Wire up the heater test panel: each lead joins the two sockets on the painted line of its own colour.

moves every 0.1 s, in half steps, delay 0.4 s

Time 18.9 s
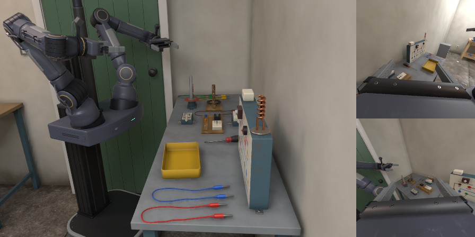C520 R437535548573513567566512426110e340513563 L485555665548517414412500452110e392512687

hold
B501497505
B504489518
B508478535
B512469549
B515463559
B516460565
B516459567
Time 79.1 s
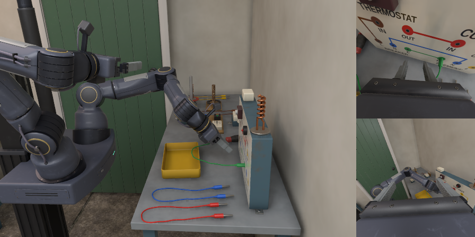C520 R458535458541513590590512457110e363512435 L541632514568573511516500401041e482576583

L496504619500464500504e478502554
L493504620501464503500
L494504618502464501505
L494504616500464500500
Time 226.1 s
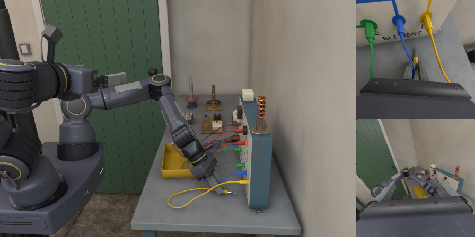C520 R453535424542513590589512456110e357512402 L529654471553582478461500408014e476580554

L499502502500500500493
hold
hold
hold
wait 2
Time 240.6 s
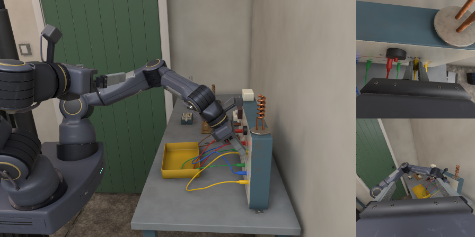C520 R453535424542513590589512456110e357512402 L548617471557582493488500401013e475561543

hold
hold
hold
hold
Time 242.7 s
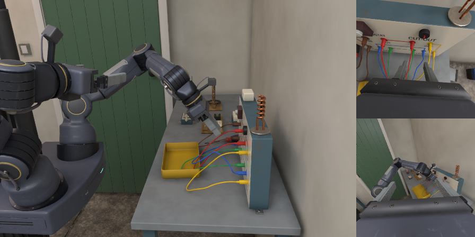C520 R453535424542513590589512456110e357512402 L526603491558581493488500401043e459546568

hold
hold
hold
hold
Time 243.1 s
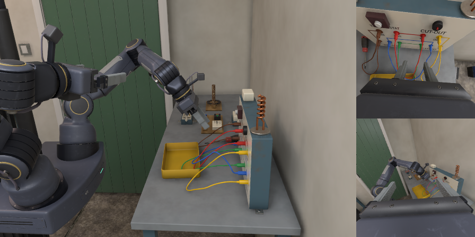C520 R453535424542513590589512456110e357512402 L520602498557582493488500401043e454544573

hold
hold
hold
hold
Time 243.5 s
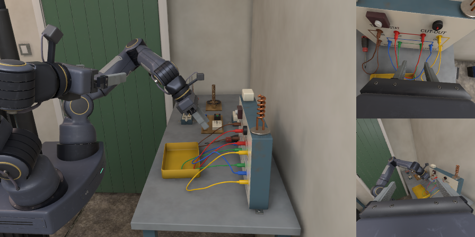C520 R453535424542513590589512456110e357512402 L520602498557582493488500401046e454544573

hold
hold
hold
hold
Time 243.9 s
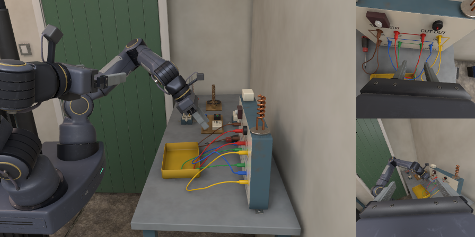C520 R453535424542513590589512456110e357512402 L520602498557582493488500401046e454544573

hold
hold
hold
hold
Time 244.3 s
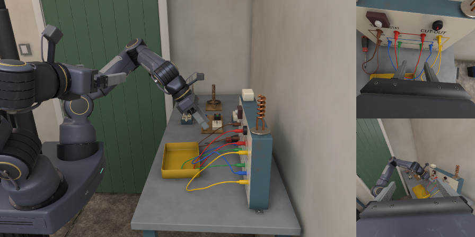C520 R453535424542513590589512456110e357512402 L520602498557582493488500401046e454544573

done
